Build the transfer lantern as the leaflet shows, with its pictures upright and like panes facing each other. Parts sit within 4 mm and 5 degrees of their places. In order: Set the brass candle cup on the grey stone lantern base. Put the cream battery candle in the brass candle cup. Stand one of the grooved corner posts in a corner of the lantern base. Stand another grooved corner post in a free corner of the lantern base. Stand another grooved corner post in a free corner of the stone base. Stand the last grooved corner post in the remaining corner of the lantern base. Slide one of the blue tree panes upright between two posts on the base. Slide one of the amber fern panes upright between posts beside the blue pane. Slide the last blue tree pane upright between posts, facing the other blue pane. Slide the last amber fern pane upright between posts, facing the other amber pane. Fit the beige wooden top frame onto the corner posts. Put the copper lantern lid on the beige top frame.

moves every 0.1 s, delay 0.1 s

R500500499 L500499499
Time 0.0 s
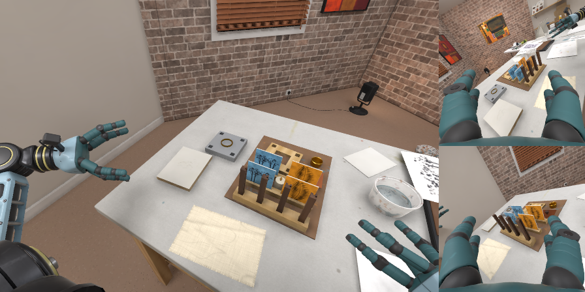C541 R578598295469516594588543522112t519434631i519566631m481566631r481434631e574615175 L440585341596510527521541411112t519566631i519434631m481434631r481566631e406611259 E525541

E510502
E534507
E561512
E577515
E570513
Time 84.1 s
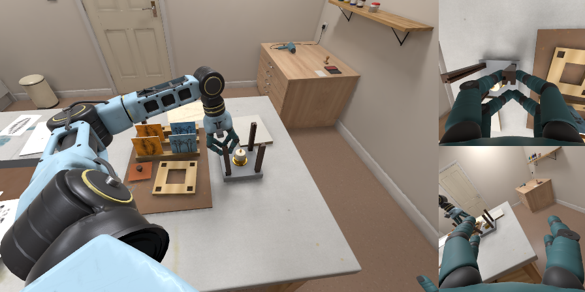C545 R596596265502516599590543491112t519434631i519566631m481566631r481434631e551613153 L504617363519598491402518488011t519511630i519483631m481496628r481506628e427571331 E545545

L496501494
hold
L499500499498500501500
L502500502496500502500t500482491i500532482
L504500504495500503500
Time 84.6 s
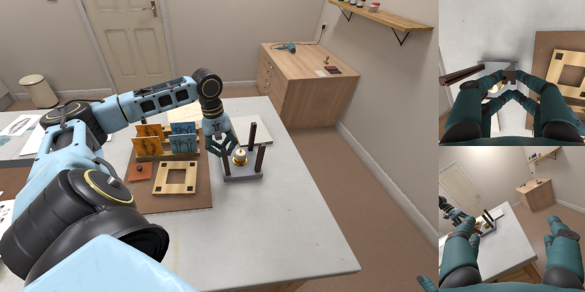C545 R596596265502516599590543491112t519434631i519566631m481566631r481434631e551613153 L503617362519598491402518488011t519511630i519483631m481496628r481506628e425570330 E545545

L505500505495500504500
L505500505495500504500
L505501505495500505500
L505501505496500504500
L505501505496500504500
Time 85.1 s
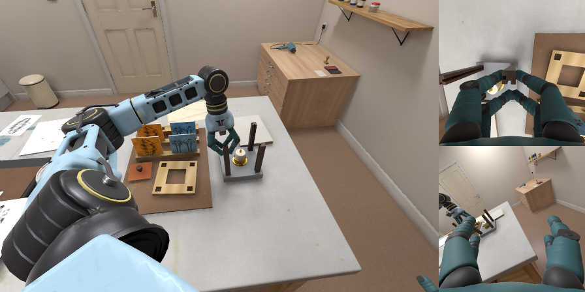C545 R596596265502516599590543491112t519434631i519566631m481566631r481434631e551613153 L504617364514598483402512487011t519511630i519483631m481496628r481506628e433575333 E545545

L505501505496500504500
L504501505496500504500
L504502504497500503500
L504503503497500502500
L503504502
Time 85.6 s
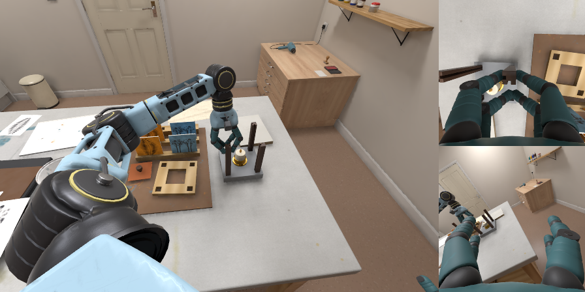C545 R596596265502516599590543491112t519434631i519566631m481566631r481434631e551613153 L506618366509597477401506486011t519511630i519483631m481496628r481506628e440578335 E545545

L502505502
L501506501
L500506500
L500507499
L500506499501500500500
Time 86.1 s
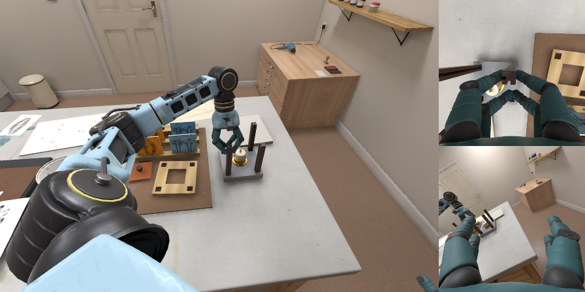C545 R596596265502516599590543491112t519434631i519566631m481566631r481434631e551613153 L507621368508597476401504486011t519511630i519483631m481496628r481506628e442580335 E545545

L500505499
hold
hold
hold
L500500499
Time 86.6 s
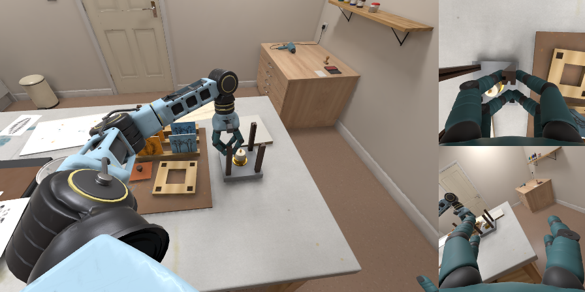C545 R596596265502516599590543491112t519434631i519566631m481566631r481434631e551613154 L507622368508597476401505486011t519511630i519483631m481496628r481506628e442580335 E545545

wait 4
L500499499
hold
Lm500521486r500479487
Lm500519486r500481487
Lt500488495i500522489m500513491r500487492
Lt500497499i500506498m500501498r500499498
Lt500502500i500498500m500495501r500505501
Lt500503500i500496500m500493501r500507501
Lt500507500i500494500m500488501r500510501
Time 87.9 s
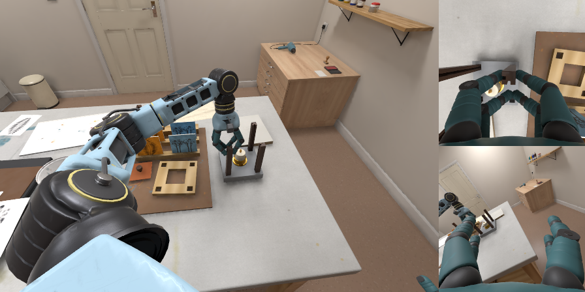C545 R596596265502516599590543491112t519434631i519566631m481566631r481434631e551613153 L507622368508597476401505486014t519512631i519482631m481494628r481508628e443580335 E545545

Lt500510500i500491500m500485502r500512502
Li500495500m500487502r500510502
Li500501500r500507502
L499498499i500503500
L499492498t500500501m500498501
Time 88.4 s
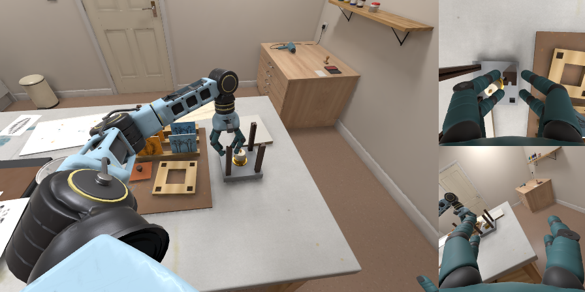C545 R596596265502516599590543491112t519434631i519566631m481566631r481434631e551613153 L507622368508597476401505486032t519523630i519475631m481478630r481521630e442580335 E545545

L499483498
L499471498500499500500e500486505
L497463500500497500500e498481506
L491465504500491500500e492477505
L483473508500484500500t500501499i500499500e485480501
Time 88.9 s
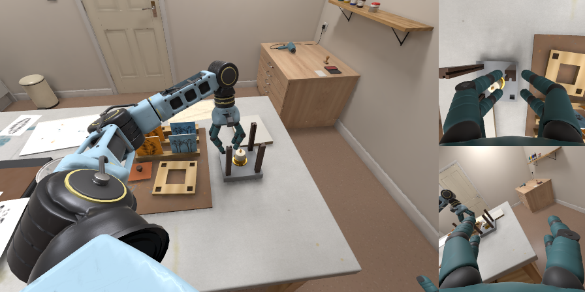C545 R596596265502516599590543491112t519434631i519566631m481566631r481434631e551613153 L507615368508597477401505485029t519523631i519477631m481476631r481523631e442577336 E545545

L473484514499474500500e475481496
L463493519499465500500t500501500
L454497524499456501500
L448499527499449501500
L445499529499446501500
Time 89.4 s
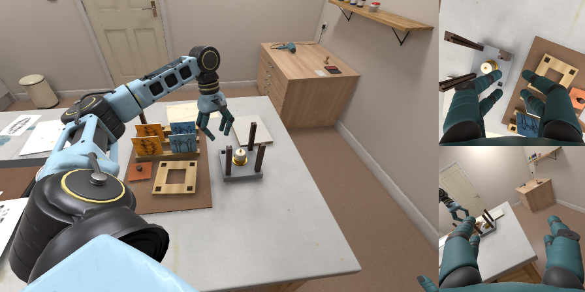C545 R596596265502516599590543491112t519434631i519566631m481566631r481434631e551613153 L496608374516597480413504451031t519524631i519477631m481476631r481523631e432568334 E545545

L443498530500444500500
L443498531500444500500
L443498531500443501500
L443498530500443500500
L443498530500443500500
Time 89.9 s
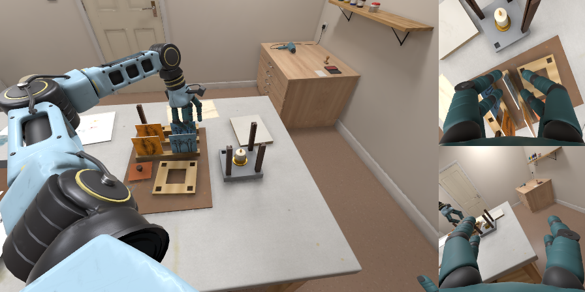C545 R596596265502516599590543491112t519434631i519566631m481566631r481434631e552613153 L475608387525597495472502404031t519524631i519476631m481476631r481523631e418554326 E545545

L443498530500443500500
L443498530500443500500
L444498530500443500500
L445499530500444500500
L445499530500444500500
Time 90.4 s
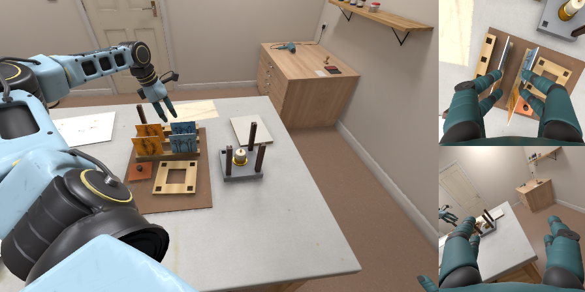C545 R596596265502516599590543491112t519434631i519566631m481566631r481434631e552613153 L452608400522597513549501413031t519524631i519476631m481476631r481523631e414545321 E545545

L445499531500444500500
L447499530500445500500
L450500528500448500500
L457502524501455501500
L465505519501463501500
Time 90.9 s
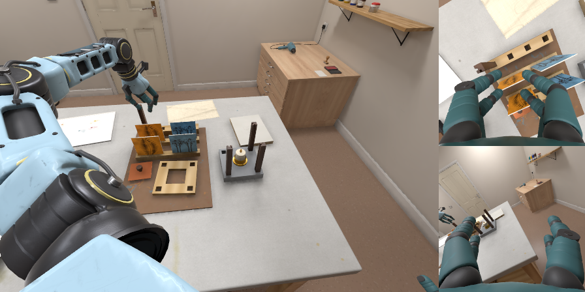C545 R596596265502516599590543491112t519434631i519566631m481566631r481434631e552613153 L430607413508597524596499471031t519524631i519476631m481476631r481523631e416549324 E545545

L475508513501473501500
L484510507500482501500
L492508503
L497505500500496501500
hold
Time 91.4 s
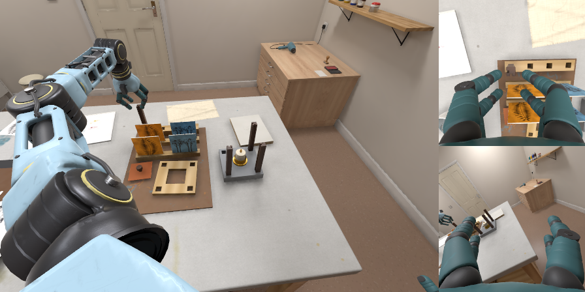C545 R596596265502516599590543491112t519434631i519566631m481566631r481434631e552613153 L419610419499597525600499508031t519524631i519476631m481476631r481523631e420559328 E545545

hold
hold
L500504498500501500500
L500510497500502500500
L500520497
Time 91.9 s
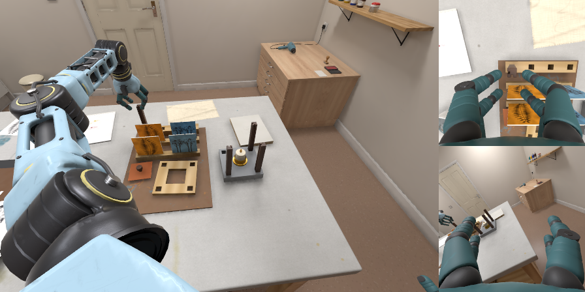C545 R596596265502516599590543491112t519434631i519566631m481566631r481434631e552613153 L419611419498597526600500510031t519524631i519476631m481476631r481523631e420559328 E545545

L500527498t500495500i500505500m500505500r500496500
L500527498
L500522499t500495500r500496500
L500513498t500494500i500505500m500505500r500496500
Lt500495500i500505500m500505500r500496500
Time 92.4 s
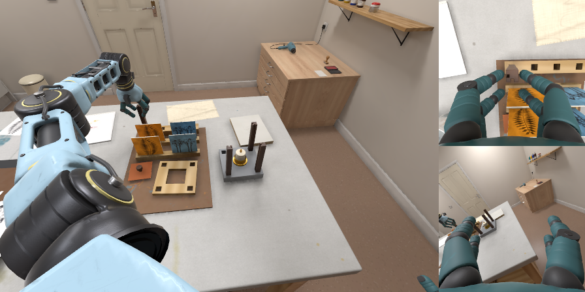C545 R596596265502516599590543491112t519434631i519566631m481566631r481434631e552613153 L419621419498597525600500508023t519519631i519480631m481481631r481520631e421562328 E545545

Lt500494500i500505500m500505500r500496500
Lt500497500i500505500m500505500r500496500
Lt500500499i500499500m500505500r500496500
Lt500500499i500500499m500504500r500496500
Lr500496500
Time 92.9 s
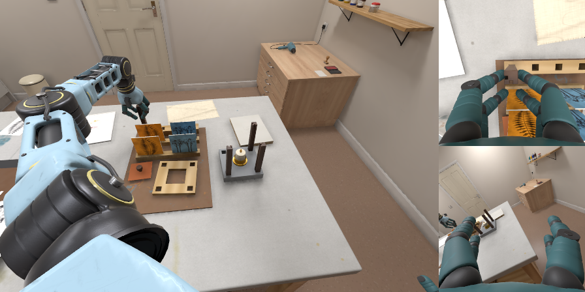C545 R596596265502516599590543491112t519434631i519566631m481566631r481434631e552613153 L419622419498597525600500508015t519515632i519484632m481486631r481515631e421562328 E545545

Lt500494498i500510497m500506497r500494498
L500495499t500485494i500524490m500519490r500482491
L500489498t500477489i500534481m500529481r500472482
L500476498t500476488i500535479m500527482r500474482
L501461498
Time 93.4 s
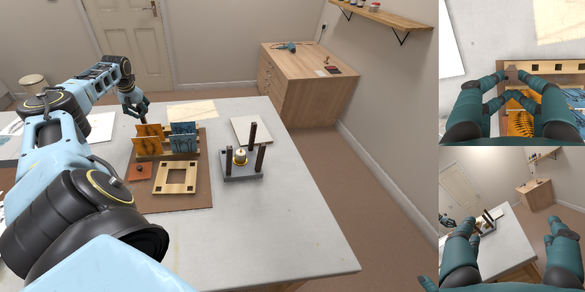C545 R596596265502516599590543491112t519434631i519566631m481566631r481434631e552613153 L419621419498597525600500508012t519513630i519485631m481496628r481506628e421562328 E545545

L502444497500504500500
L504431496500509500500
L508429494500518501500
L512435492499526501500
L516450490499535502500
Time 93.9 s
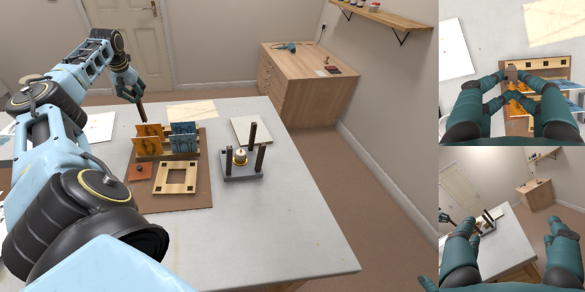C545 R596596265502516599590543491112t519434631i519566631m481566631r481434631e552613153 L420601418500597526600500500011t519513630i519485631m481496628r481506628e420557328 E545545

L520466490499543502500
L524481489500549503500
L526491489500552503500e503499503
L528496488501553503500
L528498488502554503500
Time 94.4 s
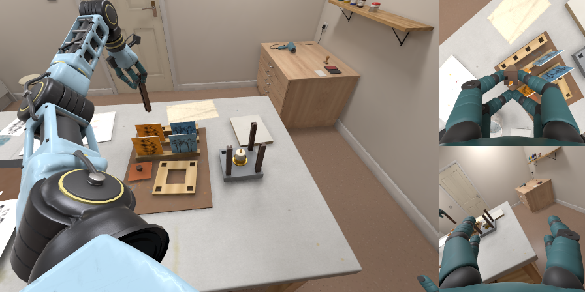C545 R596596265502516599590543491112t519434631i519566631m481566631r481434631e552613153 L428587415510597522584503445011t519513630i519485631m481496628r481506628e423557330 E545545

L530499488503554504500
L530499488504554504500
L532499489504553504500
L532499488504553505500
L533499489505553505500
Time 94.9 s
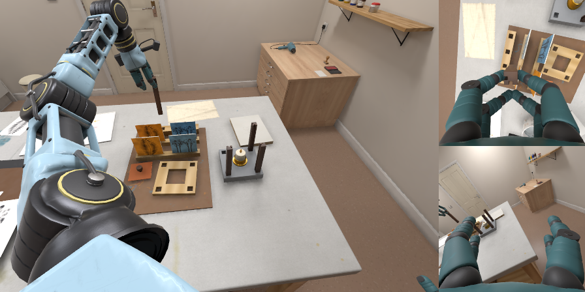C545 R596596265502516599590543491112t519434631i519566631m481566631r481434631e551613153 L440587411518597515524510403011t519513630i519485631m481496628r481506628e424558331 E545545

L534499489505553505500
L534499489505553505500
L535499489504553505500
L536499489504553505500
L537499490503553505500
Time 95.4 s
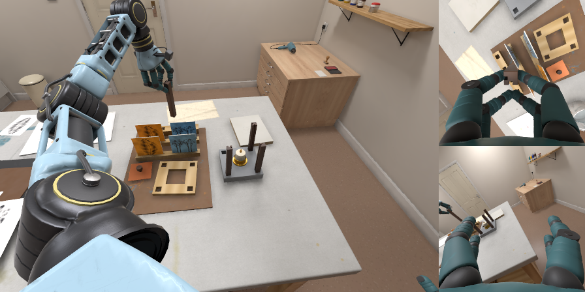C545 R596596265502516599590543491112t519434631i519566631m481566631r481434631e551613153 L454587407519598507452515413011t519513630i519485631m481496628r481506628e428561333 E545545

L537499490503553505500
L538499490502553505500
L538498491502553504500
L539498491501553504500e528495510
L539501491500553503500e527492509
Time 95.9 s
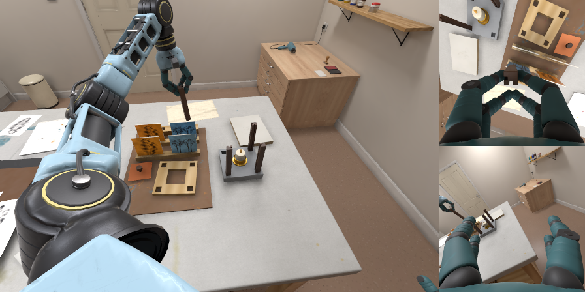C545 R596596265502516599590543491112t519434631i519566631m481566631r481434631e551613153 L468587403514599498406513469011t519513630i519485631m481496628r481506628e438562338 E545545

L539505491499553503500e528492508
L539510491499553502500e527494507
L540517490498553502500
L540522490498553502500
L540527489497553501500
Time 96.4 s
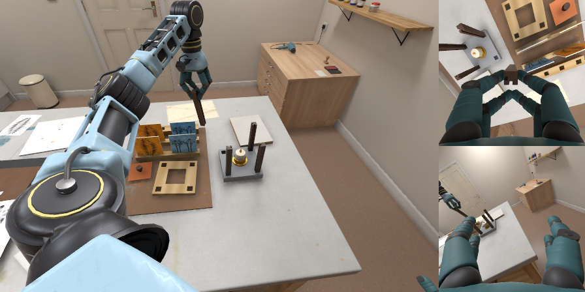C545 R596596265502516599590543491112t519434631i519566631m481566631r481434631e551613153 L484590400505599490409509541011t519513630i519485631m481496628r481506628e449560341 E545545

L539529488497552501500
L539530487497551500500
L535531488497547500500
L530531489497540500500
L523530492497531500500
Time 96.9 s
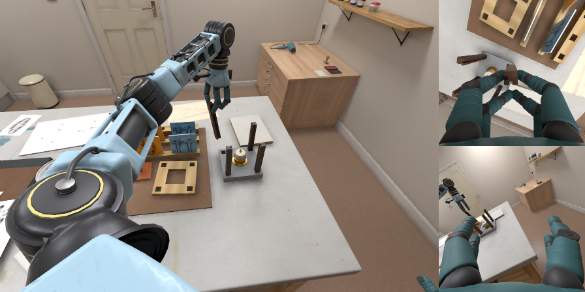C545 R596596265502516599590543491112t519434631i519566631m481566631r481434631e551613153 L499602396494599485458511590011t519513630i519485631m481496628r481506628e460563342 E545545

L515527494498522500500
L509522496499513499500
L504515497
L501509498
L500504498
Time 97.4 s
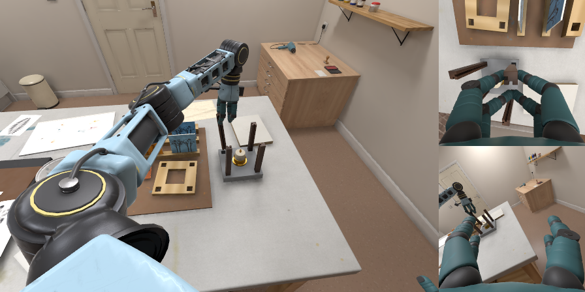C545 R596596265502516599590543491112t519434631i519566631m481566631r481434631e551613153 L505612394490598485487514598011t519513630i519485631m481496628r481506628e466567341 E545545

hold
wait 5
L499499499
hold
hold
hold
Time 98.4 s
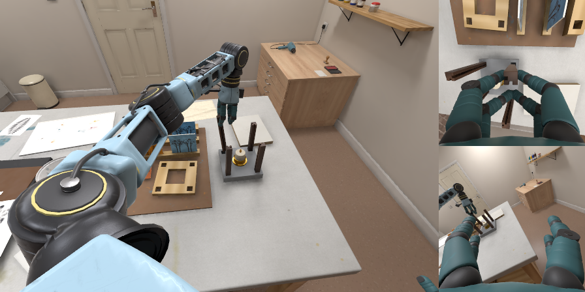C545 R596596265502516599590543491112t519434631i519566631m481566631r481434631e551613153 L505614394490598485487514598011t519513630i519485631m481496628r481506628e466567341 E545545

L499500498500501500500
L499503498
L498505499499501499500
L498506499
L499506499
L499504499
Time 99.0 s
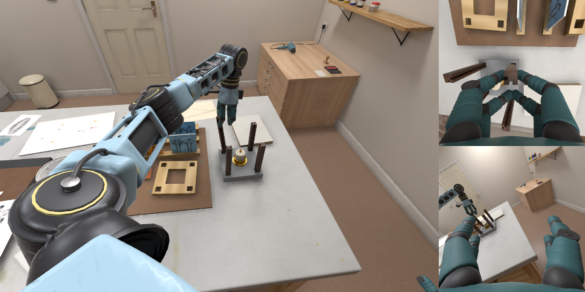C545 R596596265502516599590543491112t519434631i519566631m481566631r481434631e551613153 L505615394490598484488515598011t519513630i519485631m481496628r481506628e466568341 E545545

L498503500
L497501501
L496501501
L496500502
L495500502
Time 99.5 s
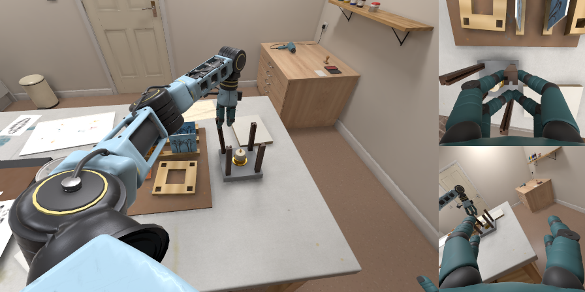C545 R596596265502516599590543491112t519434631i519566631m481566631r481434631e551613153 L504617395491598484489515598011t519513630i519485631m481496628r481506628e466568341 E545545

L496500501
L498500499501500501500
L501500497502500503500
L504500495503500504500
L506501494504500505500
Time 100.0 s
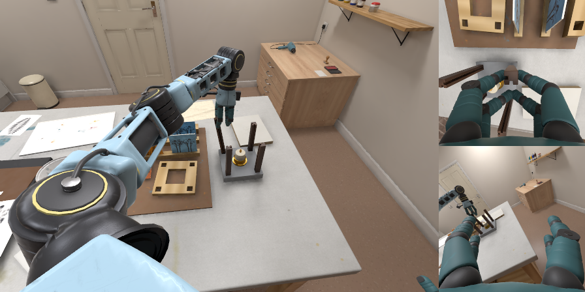C545 R596596265502516599590543491112t519434631i519566631m481566631r481434631e551613153 L503617396490598485488514598011t519513630i519485631m481496628r481506628e466568341 E545545

L507501494504500505500
L507501493504500505500
L506502494504500504500
L506502494504500504500
L505502494504500504500
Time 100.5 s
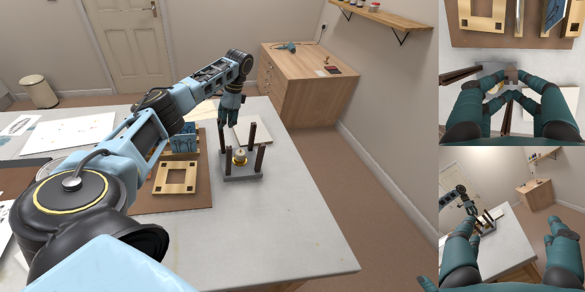C545 R596596265502516599590543491112t519434631i519566631m481566631r481434631e551613153 L506617394483598490488508599011t519513630i519485631m481496628r481506628e466569341 E545545

L506503494504500505500
L505504494503500504500
L505503495503500503500
L504504495502500502500
L503505496
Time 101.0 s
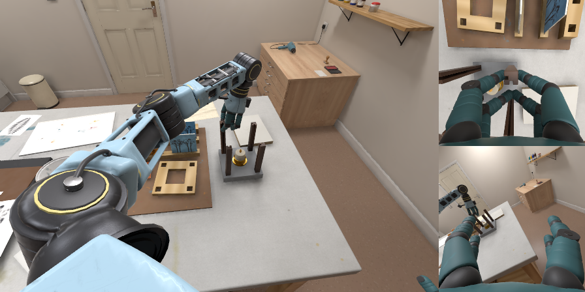C545 R596596265502516599590543491112t519434631i519566631m481566631r481434631e551613153 L508619392477597494487503599011t519513630i519485631m481496628r481506628e467570340 E545545

L502506497
L501506498
L500506499
L499506499
L499505499
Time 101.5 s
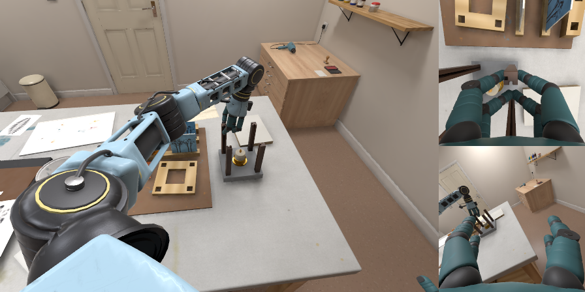C545 R596596265502516599590543491112t519434631i519566631m481566631r481434631e551613153 L509621391476597495487502599011t519513630i519485631m481496628r481506628e467571340 E545545

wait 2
Lt500481490i500530483m500521486r500479486
Lt500492497i500514495m500509495r500491495
Lt500501500i500499500m500499500r500501500
Lt500503500i500497500m500497500r500503500
Lt500504500i500495500m500495500r500504500
